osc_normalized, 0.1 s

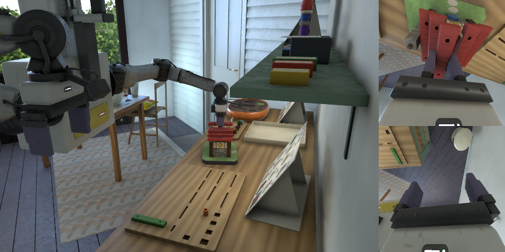R 312 -413 501, 0 0 -100, 0 -100 0, 94. L 415 633 181, 0 -1 -100, 19 -98 1, 27. Base. Camera 664 -821 690, -26 91 -34, 96 27 -2

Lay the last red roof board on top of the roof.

[0.000, 0.000, 0.000, 0.000, 0.000, 0.000, -1.00, 0.002, 0.005, -0.006, 0.013, -0.004, -0.014, 1.00, 0.000, 0.000, 0.000]
